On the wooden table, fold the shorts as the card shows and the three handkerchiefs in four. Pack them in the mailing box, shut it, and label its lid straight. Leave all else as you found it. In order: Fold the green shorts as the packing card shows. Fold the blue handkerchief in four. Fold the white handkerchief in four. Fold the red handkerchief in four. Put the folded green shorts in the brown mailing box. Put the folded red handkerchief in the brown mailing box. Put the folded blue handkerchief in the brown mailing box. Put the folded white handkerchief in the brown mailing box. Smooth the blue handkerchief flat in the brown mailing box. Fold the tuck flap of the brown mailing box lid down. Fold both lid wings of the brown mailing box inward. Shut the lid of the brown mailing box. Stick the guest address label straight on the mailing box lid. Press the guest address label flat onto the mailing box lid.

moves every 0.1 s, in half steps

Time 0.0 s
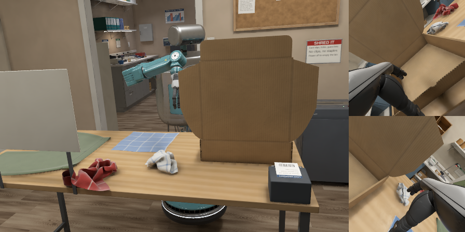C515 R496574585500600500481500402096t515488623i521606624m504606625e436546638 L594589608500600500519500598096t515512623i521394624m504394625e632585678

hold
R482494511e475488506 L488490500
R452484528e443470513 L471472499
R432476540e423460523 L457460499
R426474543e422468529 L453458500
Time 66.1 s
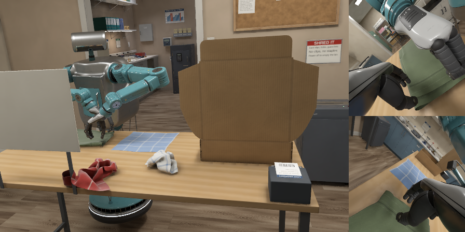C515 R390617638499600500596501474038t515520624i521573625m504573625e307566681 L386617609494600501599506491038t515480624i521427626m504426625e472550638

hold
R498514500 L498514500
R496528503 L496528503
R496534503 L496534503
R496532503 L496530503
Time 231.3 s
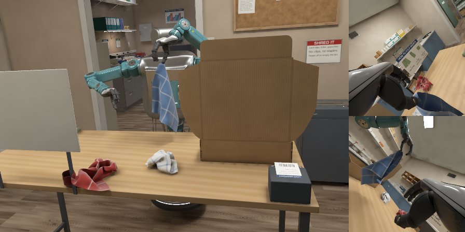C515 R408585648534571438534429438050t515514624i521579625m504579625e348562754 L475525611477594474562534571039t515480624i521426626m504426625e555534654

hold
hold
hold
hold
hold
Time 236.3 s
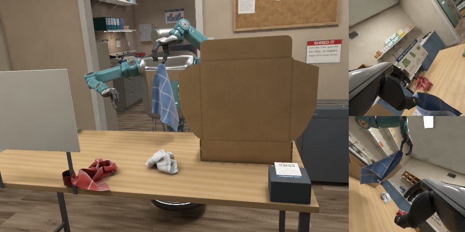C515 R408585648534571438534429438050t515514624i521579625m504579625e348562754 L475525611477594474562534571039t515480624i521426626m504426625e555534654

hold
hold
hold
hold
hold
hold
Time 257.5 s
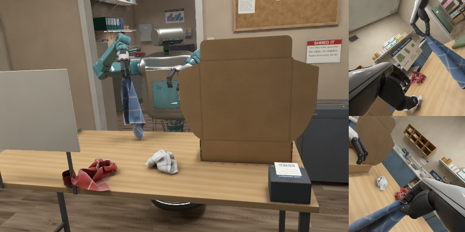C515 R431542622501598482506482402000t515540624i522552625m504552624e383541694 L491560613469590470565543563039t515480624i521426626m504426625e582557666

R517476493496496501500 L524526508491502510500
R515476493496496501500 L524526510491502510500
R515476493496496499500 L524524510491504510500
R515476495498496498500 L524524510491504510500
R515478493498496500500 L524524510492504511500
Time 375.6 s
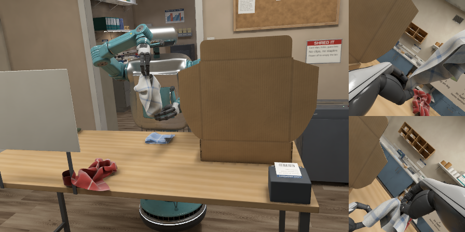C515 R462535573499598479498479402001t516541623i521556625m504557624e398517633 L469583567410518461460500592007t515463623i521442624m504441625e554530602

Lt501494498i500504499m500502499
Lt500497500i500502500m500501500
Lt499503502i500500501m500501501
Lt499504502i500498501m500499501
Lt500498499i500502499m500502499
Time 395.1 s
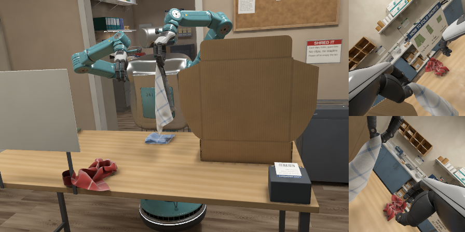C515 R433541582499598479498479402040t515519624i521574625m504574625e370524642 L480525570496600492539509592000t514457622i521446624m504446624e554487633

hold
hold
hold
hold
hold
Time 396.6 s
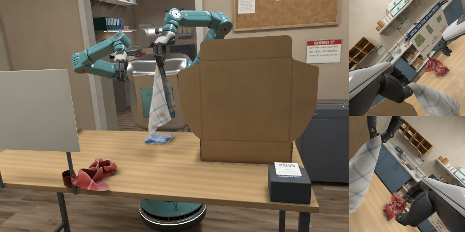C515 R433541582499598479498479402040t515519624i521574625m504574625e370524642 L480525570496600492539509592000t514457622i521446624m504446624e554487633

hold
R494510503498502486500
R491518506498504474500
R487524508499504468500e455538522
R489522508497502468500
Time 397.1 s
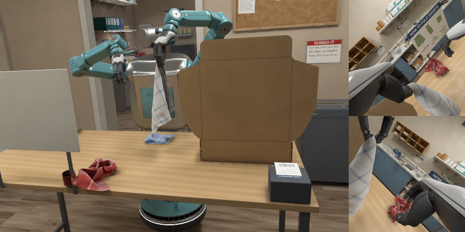C515 R432544583514596478493478403040t515519624i521574625m504574625e364530644 L480525570496600492539509592000t514457622i521446624m504446624e554487633

R489522510497502468500
R489524508497504468500
R489524508497504468500
R489524508497504468500
R489524508499504470500
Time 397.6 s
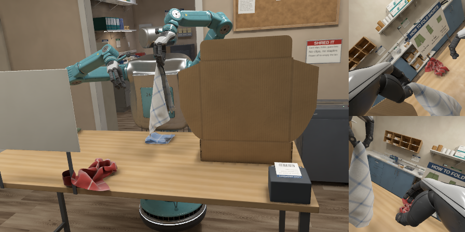C515 R431549585538589474485478404040t515519624i521574625m504574625e354542651 L480525570496600492539509592000t514457622i521446624m504446624e554487633

R489524508499504470500
R489524508497504468500
R491526508497504468500
R501530506497504468500
R511536504497504468500
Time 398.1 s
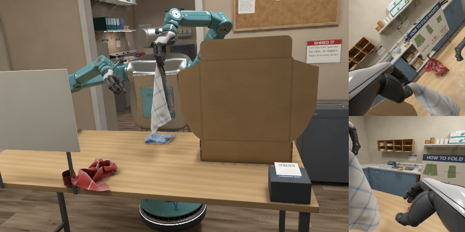C515 R429556587562572470474483405040t515519624i521574625m504574625e347555659 L480525571496600492539509592000t514457622i521446624m504446624e554487633

R517540505497504468500
R519540505497504468500
R519540505497504468500e501550520
R519540505497504470500e504552522
R519540503497504470500
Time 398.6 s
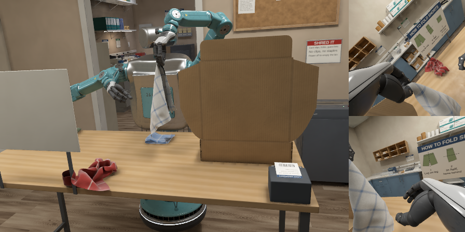C515 R435566588579551466467489406040t515519624i521574625m504574625e347569665 L480525570496600492539509592000t514457622i521446624m504446624e554487633

R519538505497502468500
R519540505497502468500
R519540505497504468500
R519540503497506468500
R519538505497504470500
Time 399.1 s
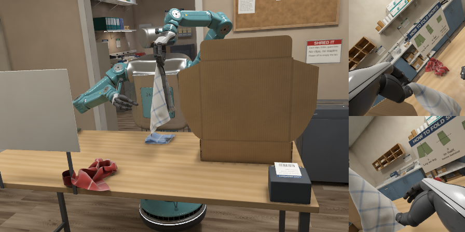C515 R440575589589525462461497408040t515519624i521574625m504574625e353588673 L480525570496600492539509592000t514457622i521446624m504446624e554487633

R512524502499502482500
hold
R500500500
hold
hold
L498502502493510495500e507508493
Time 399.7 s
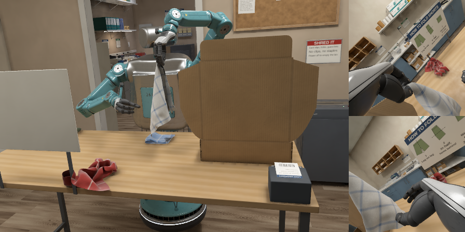C515 R442578589590518461460500408040t515519624i521574625m504574625e356593675 L480525570496600492539509592000t514457622i521446624m504446624e554487633

L498504502484518490500e516518487
L500506502482520489500e520522485
L500506502482520489500e520520485
L498504502482520489500
L499504504480522489500
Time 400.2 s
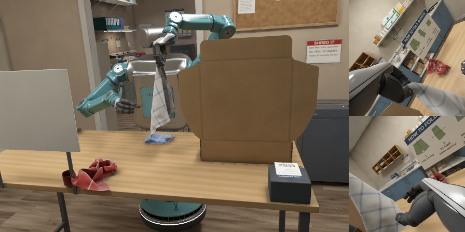C515 R442578589590518461460500408040t515519624i521574625m504574625e356593675 L480526570503598479554517583000t514457622i521446624m504446624e558492630

L499506504480522489500
L500506502482520489500
L500506502482520489500
L499506504482520489500
L499504504482520489500
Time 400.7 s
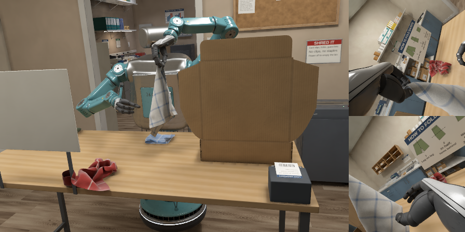C515 R442578589590518461461500408040t515519624i521574625m504574625e356593675 L479527571507591459572524565000t514457622i521446624m504446624e562493631

L500502502482520489500
L500502502482520489500
L501502504482520489500
L501502504482520489500
L500502502482522489500e518518497
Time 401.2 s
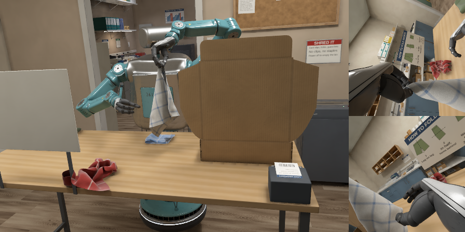C515 R442578589590518461461500408040t515519624i521574625m504574625e356593675 L479527571507582443585525547000t514457622i521446624m504446624e566495632

L502502502482522489500
L502502502482520489500
L501502504482520489500
L500502502482520489500
L502502502482520489500
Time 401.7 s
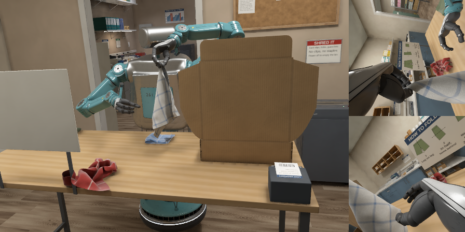C515 R442578589590518461461500408040t515519624i521574625m504574625e356593675 L479527571503570429594521525000t514457622i521446624m504446624e570499632

L502502502482520489500
L500502502482522489500
L500502502482522489500
L502504502482522489500
L502504502480520489500
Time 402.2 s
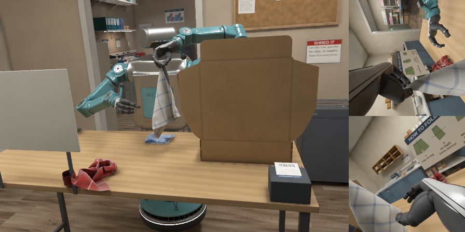C515 R442578589590518461461500408040t515519624i521574625m504574625e356593675 L480527571495557418599513503000t514457622i521446624m504446624e574504632

L502502502480520489500
L502502500482522489500
L502502500482522489500
L502502500482520489500
hold
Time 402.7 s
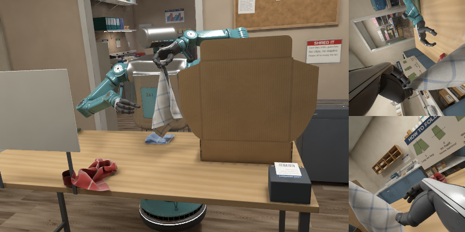C515 R442578589590518461461500408040t515519624i521574625m504574625e356593675 L480527571485545412599503484000t514457622i521446624m504446624e578508633

hold
L500500500500500500500
hold
hold
hold
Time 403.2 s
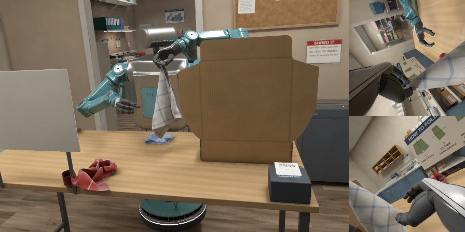C515 R442578589590518461461500408040t515519624i521574625m504574625e356593675 L480527571483542411598500481000t514457622i521446624m504446624e578508633

hold
hold
hold
hold
hold
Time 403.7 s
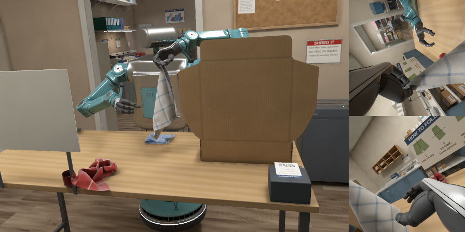C515 R442578589590518461461500408040t515519624i521574625m504574625e356594675 L480527571483542411598500481000t514457622i521446624m504446624e578508633

hold
hold
hold
hold
hold
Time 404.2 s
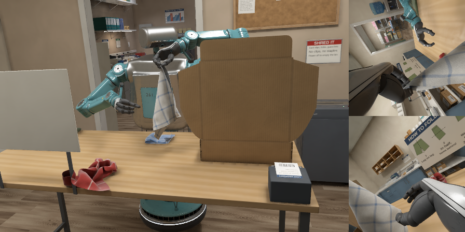C515 R442578589590518461461500408040t515519624i521574625m504574625e356594675 L480527571483542411598500481000t514457622i521446624m504446624e578508633

hold
hold
hold
hold
hold
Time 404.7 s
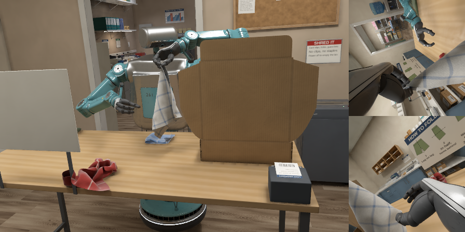C515 R442578589590518461461500408040t515519624i521574625m504574625e356593675 L480527571483542411598500481000t514457622i521446624m504446624e578508633

hold
hold
hold
hold
hold
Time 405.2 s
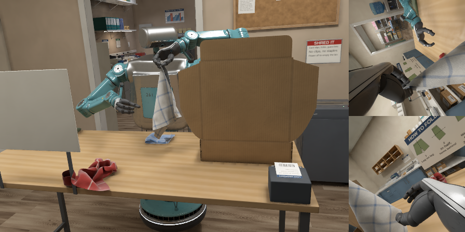C515 R442578589590518461461500408040t515519624i521574625m504574625e356593675 L480527571483542411598500481000t514457622i521446624m504446624e578508633

hold
hold
hold
hold
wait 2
L501500504505506495500
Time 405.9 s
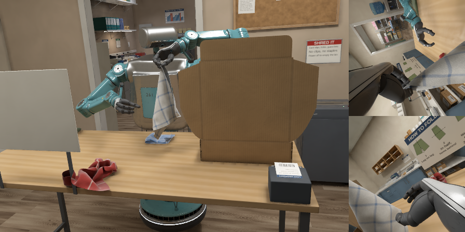C515 R442578589590518461461500408040t515519624i521574625m504574625e356593675 L480527571483542411598500481000t514457622i521446624m504446624e578508633

L499498506513514490500
L497496507516516489500
L495496507516516489500
L495498509516518489500
L497498509516518489500
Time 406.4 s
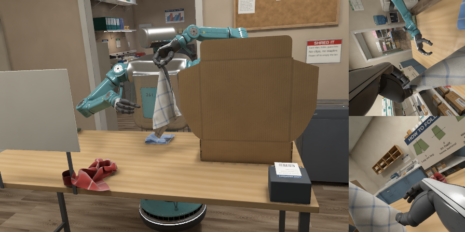C515 R442578589590518461460500408040t515519624i521574625m504574625e356594675 L479527573476556421594495467000t514457622i521446624m504446624e577508631

L497498507516516489500
L497496507516516489500
L495498507518516489500
L495498507518516489500
L495498507516516489500
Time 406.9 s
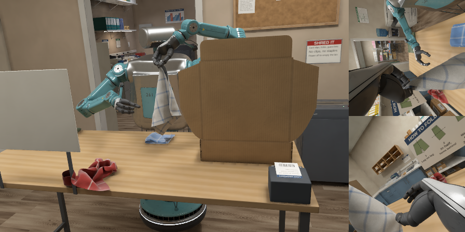C515 R442578589590518461460500408040t515519624i521574625m504574625e356594675 L478527576471570435588492452000t514457622i521446624m504446624e572508625

L497498509516518489500
L497498507516516489500
L495496507516516489500
L495498507516516487500
L495498507516516487500
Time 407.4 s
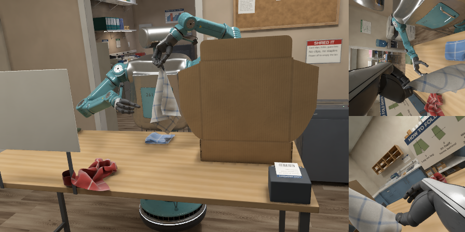C515 R442578589590518461460500408040t515519624i521574625m504574625e356594675 L477527578470582451578492438000t514457622i521446624m504446624e564506620

L495498505516516489500e467506473
L495500505516516489500e464512467
L497500505516516489500e463512470
L495498507516518489500
L493498507516518487500e455506475
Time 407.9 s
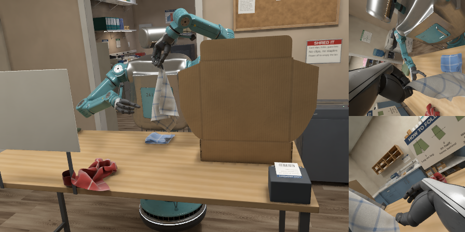C515 R442578589590518461460500408040t515519624i521574625m504574625e356594675 L476527581472591469567495426000t514457622i521446624m504446624e555508613

L493500507516516487500e455510473
L495502507516514489500e458508477
L499500504513512492500
L500500502507506495500e482506491
L500500500
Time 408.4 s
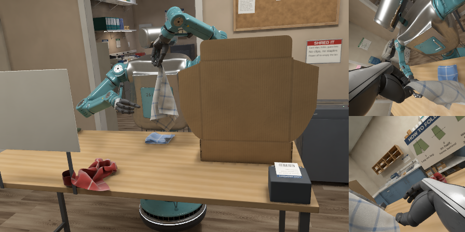C515 R442578589590518461460500408040t515519624i521574625m504574625e356593675 L475527583477596483557499418000t514457622i521446624m504446624e546510608

hold
hold
hold
hold
hold
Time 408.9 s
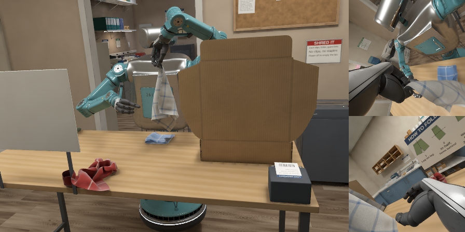C515 R442578589590518461461500408040t515519624i521574625m504574625e356593675 L475527583478596483557499418000t514457622i521446624m504446624e546510608

hold
hold
hold
hold
hold
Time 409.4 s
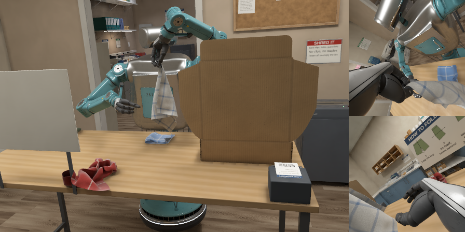C515 R442578589590518461461500408040t515519624i521574625m504574625e356593675 L475527583478596483557499418000t514457622i521446624m504446624e546510608

hold
hold
hold
hold
hold
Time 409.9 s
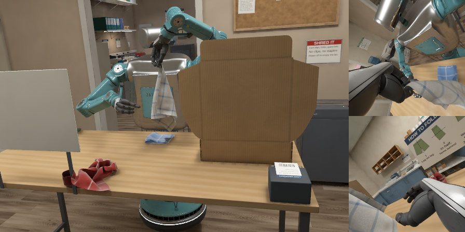C515 R442578589590518461461500408040t515519624i521574625m504574625e356593675 L475527583478596483557499418000t514457622i521446624m504446624e546510608

hold
hold
hold
hold
hold
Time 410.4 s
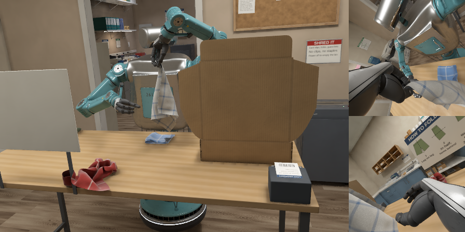C515 R442578589590518461461500408040t515519624i521574625m504574625e356593675 L475527583478596483557499418000t514457622i521446624m504446624e546510608

hold
hold
hold
R503500481500486500500t500501500
R504496463500470502500i500499500
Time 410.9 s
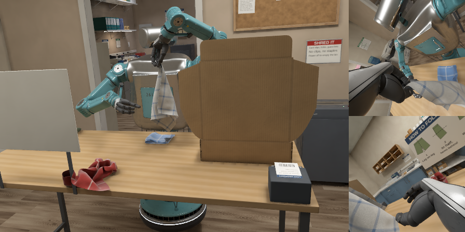C515 R442578588592518465464500407040t515519624i521574625m504574625e355592674 L475527583478596483557499418000t514457622i521446624m504446624e546510608

R503494455500464502500m500499500
R501494457500466502500m501500500
R502494463498470502500t500504500i500497500m500499500
R501492467498476502500t500501500i500499500m500499500
R499494468500480502500
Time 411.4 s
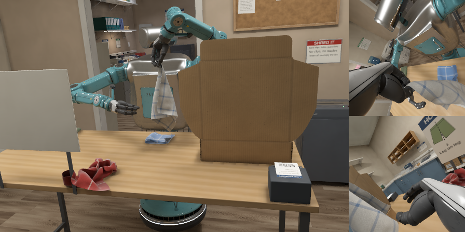C515 R444576579598519493493499400036t516522624i521572625m504574625e349564659 L475527583478596483558499418000t514457622i521446624m504446624e546510608

R496494462500478502500m500499500e534350434
R495492456499472504500e558374432
R510496462501468506500e571418436
R532500470501468506500e575456441
R545502476501470504500e576482445
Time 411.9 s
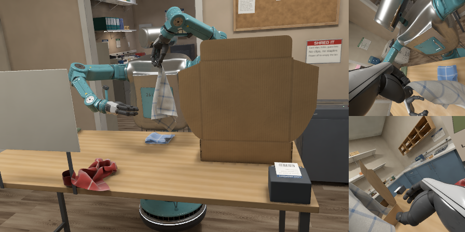C515 R446575570596522517518499402036t515521624i521572625m504573625e364537642 L475527583478596483557499418000t514457622i521446624m504446624e545510608

R547502476500472502500e577498451
R547504476500472502500e578514455
R547502476498472502500e578530459
R547502476500472502500e585544462
R547502476500474502500e595556464
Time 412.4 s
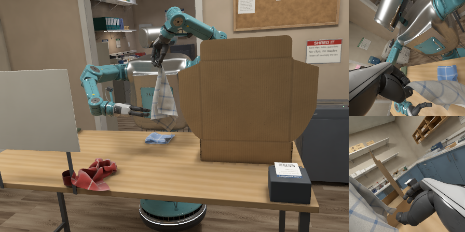C515 R459576565587523542544499410036t515521624i521572625m504573625e386542630 L475527583478596483557499418000t514457622i521446624m504446624e545510608

R548506494500482502500e564540481
R545510517e512514496
R541512530e481494505
R540512532e480492503
R530508523
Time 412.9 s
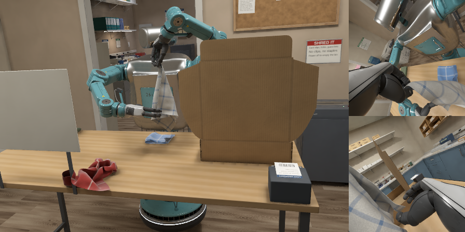C515 R469578569583524550551500414036t515521624i521572625m504573625e391546628 L475527583478596483557499418000t514457622i521446624m504446624e546510608

hold
R500500502
hold
hold
hold
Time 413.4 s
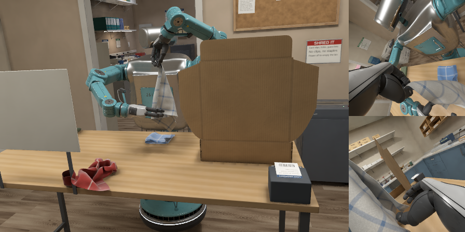C515 R472579571584524549551500414036t515521624i521572625m504573625e390546629 L475527583478596483557499418000t514457622i521446624m504446624e546510608

hold
R502500502t500503500i500497500m500497500
R507500503i500498500m500499500
Rt500502500i500498500m500498500
Rt500504500i500495500m500495500
hold
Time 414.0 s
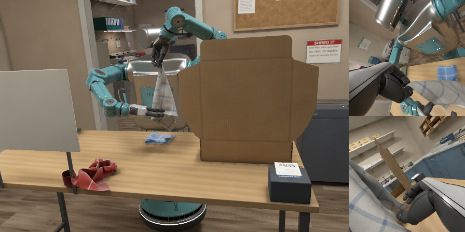C515 R473579571584524549551500414031t516524624i521569625m504570625e390546629 L475527583478596483557499418000t514457622i521446624m504446624e546510608

Rt500501500i500499500m500499500
Rt500504499i500497499m500499499
Rt499501500i500497500m500498500
Rt499504500i500496500m500496500
Rm500496501
Rt500501500i500501500m500499500
Rt501503499i500497499m500499499
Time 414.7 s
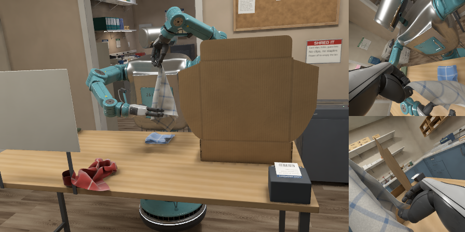C515 R473579571584524549551500414017t515531624i521562625m504563625e390546629 L475527583478596483557499418000t514457622i521446624m504446624e546510608

Rt500501500i500499500m500499500
Rt500501500m500499500
Rt500504499i500498499m500498500
Rt500500501i500499500m500498500
Rt500503500i500498500m500497500
Rt500501500i500500501m501500500
Rt500501500m500499500
Rt500501500
Rt500505499i500497499m500498500
Rt500499500i500499500m500501500
Rt500503499i500497499m500499499
Rt500499501i500500501m500498500
Ri500501500m500500501
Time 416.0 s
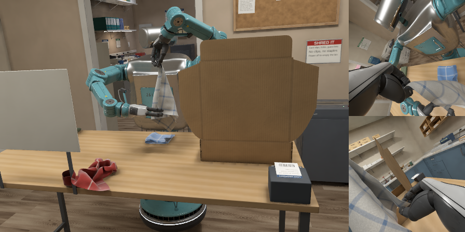C515 R473579571584524549551500414008t515535624i521559625m504559625e390546629 L475527583478596483557499418000t514457622i521446624m504446624e546510608

Rt500503499i500498499m500499500
Rt501509497i500493498m500497499
Rt501510497
hold
hold
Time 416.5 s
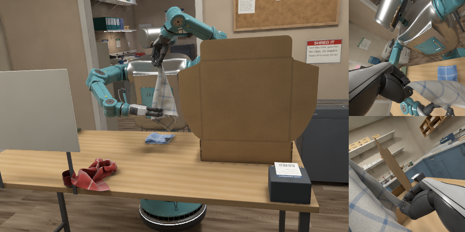C515 R473579571584524549551500414001t516540623i521555624m504557624e390546629 L475527583478596483557499418000t514457622i521446624m504446624e546510608

Ri499496499m500498500
hold
hold
Rt500506498i500495498m500498499
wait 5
R496496501500504500500 L504502499507490503500
R492494501500508502500 L508504499515480504500
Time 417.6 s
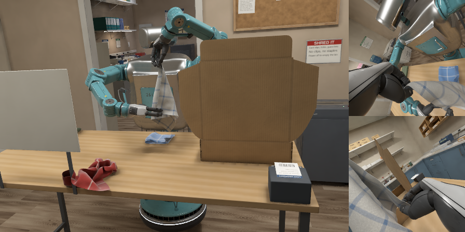C515 R472579571585524548549500413000t516540623i521555625m504556624e389545629 L475527583477596485561503421000t514457622i521446624m504446624e546510608

R490492502498510502500 L510506498517476505500
R490492504498510502500 L510506496517476505500
R488492504500510502500 L510506496517476505500
R488492502500510502500 L508506499517478505500
R490494502500510502500 L508506499517478505500
